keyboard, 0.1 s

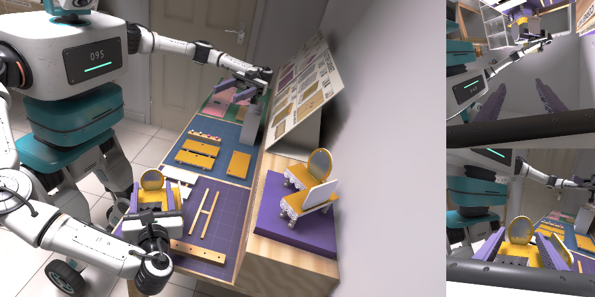R -113 532 511, -22 12 97, 97 0 22, 73. L 65 356 789, -60 0 -80, 80 0 -60, 70. Base. Camera 1441, 9 59 80, 99 -15 0

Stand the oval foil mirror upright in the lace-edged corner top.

R> a3 r12 s18 k2 e3
